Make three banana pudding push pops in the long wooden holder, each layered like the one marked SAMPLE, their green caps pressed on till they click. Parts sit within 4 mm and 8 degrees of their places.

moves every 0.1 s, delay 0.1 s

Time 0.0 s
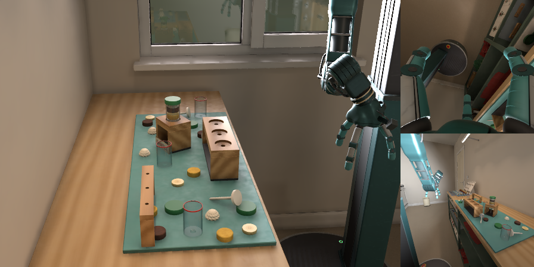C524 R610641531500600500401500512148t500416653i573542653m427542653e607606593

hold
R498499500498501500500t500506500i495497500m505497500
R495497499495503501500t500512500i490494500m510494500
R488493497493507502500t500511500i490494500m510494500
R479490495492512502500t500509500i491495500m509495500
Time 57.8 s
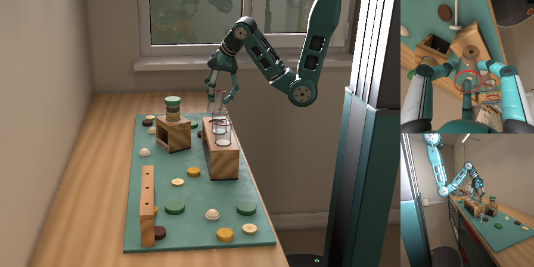C524 R516631609483596478556491417043t500471652i527516652m475514652e585618595

hold
hold
R501500500
R500501500
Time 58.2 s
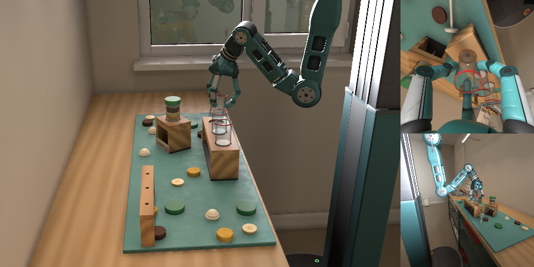C524 R517633609484596478556491417043t500471652i527516652m475514652e585618595

R500505500
R499509499
R499510499
R500508500
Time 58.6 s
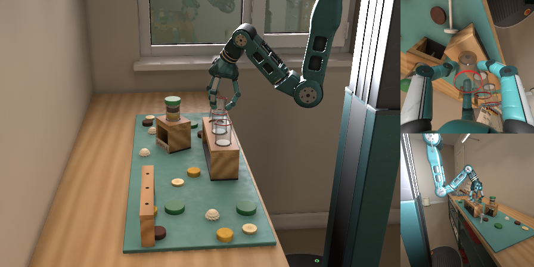C524 R516636609484596478556491418043t500471652i527516652m475514652e587618595

R502505503
R503502505501500500500
R501500502506500497500
R497501496511500492500
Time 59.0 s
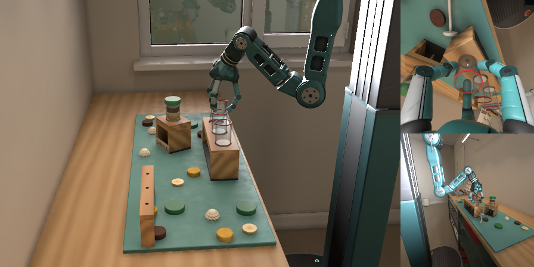C524 R517637610485597481556492417043t500471652i527516652m475514652e588618594

R494502493514500489500
R494503492514500489500
R496502494510500493500
R497502496505500497500t500507498i490494497m509495497
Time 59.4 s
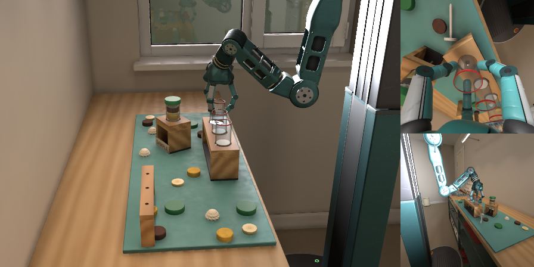C524 R515639607499600499555500417043t500471652i527516652m475514652e581618593

R499501498502500499500t500502499i497498499m503498499
Rt500499500i501500500m499500500
Rt500499500
Rt500498500i501501500m499501500
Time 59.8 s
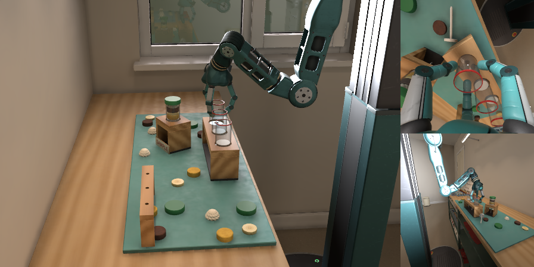C524 R515639607500600501555501416046t500469652i528516652m474515652e580617593

Rt500498500i502501500m498501500
Rt500497500i503502500m497502500
Ri502501500m497502500
Rt500498500m497502500
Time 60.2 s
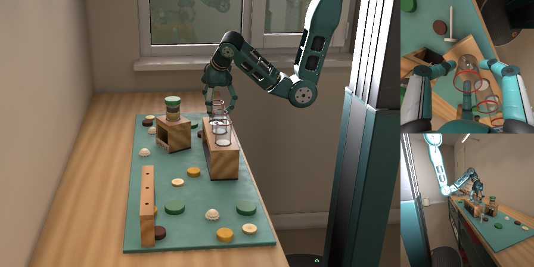C524 R515639607500600500555501416053t500466652i531518652m470517652e580617593

Rt500498500
hold
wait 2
R500488500
R500475500
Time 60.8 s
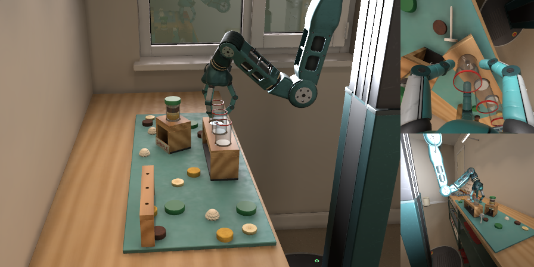C524 R515637607500600500555500416055t500464652i531518652m469518652e579617593

R499469500500500502500
R499471501501500505500t500502500i498499500m502499500
R499475505501499507500t500508500i493496500m507496500
R498481511499499508500t500511500i490494500m510494500
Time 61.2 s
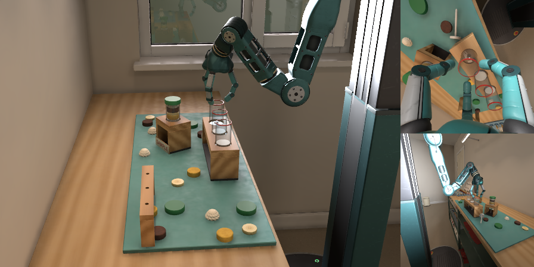C524 R514625608493600501555505417050t500467652i529517652m471517652e574616593

R496497524495499506500t500511500i490494500m510494500
R494514536491498502500t500503499i495497498m505497498
R496529543486499500500t500514494i482490491m518490491
R500538544483500501500t500503500i498499500m503499500
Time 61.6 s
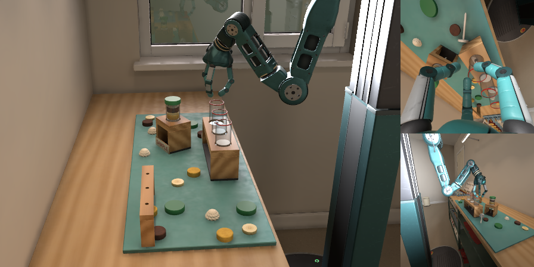C524 R513629620489599489557497418024t500478650i517510650m483510650e575616598

R506543543479503504500t500508498i490494496m510494496
R509545538478505507500t500494503i506504504m494504504
R510547528481506509500t500501500i498499500m502499500
R508547518487506508500t500511495i487492493m513492493
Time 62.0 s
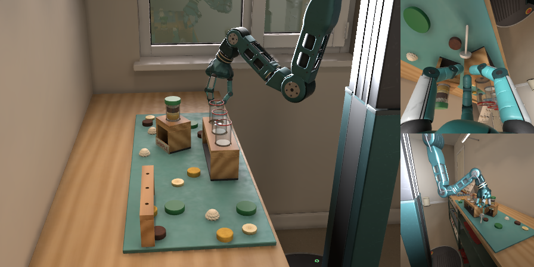C524 R515647635480590461554477419018t500480651i514508650m486508650e582617603

R505540509494504505500t500500501i500500501m500500501
R502530502498502502500t500495503i508504504m492504504
R500516499
R500506499
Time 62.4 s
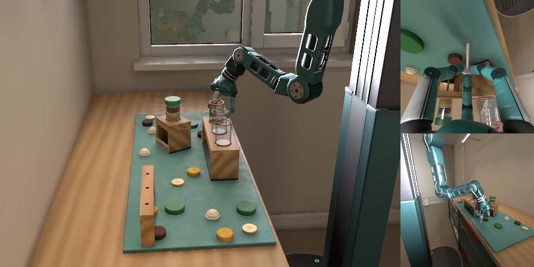C524 R517660637474586456552474418020t500480652i516509652m485509652e585618601

hold
hold
R498511495501501500500
R495522490501502500500
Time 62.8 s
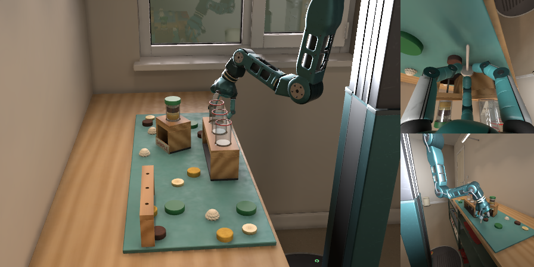C524 R516661637474586457551475418024t500480652i518510652m482510652e586618600

R496526491501502500500
R499522497
R501513500
hold
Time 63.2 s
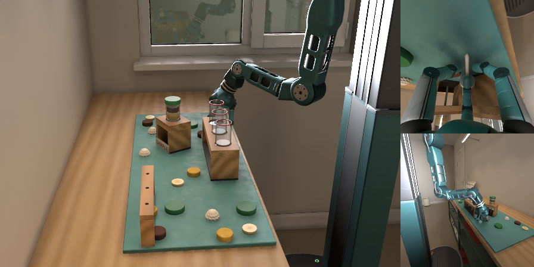C524 R515670634473587458550476417025t500480652i518510652m482511652e587618599

hold
Rt500503500i498499500m503499500
Rt500505500i496498500m505497500
Rt500505500i496497500
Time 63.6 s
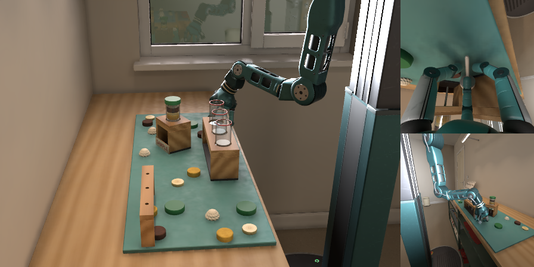C524 R515670634473587458550476417022t500482653i516509653m482510653e587618598

Rt500505500i495497500m505497500
R500503500t500504500i495497500m505497500
Rt500503500m506497499
Rm507496499
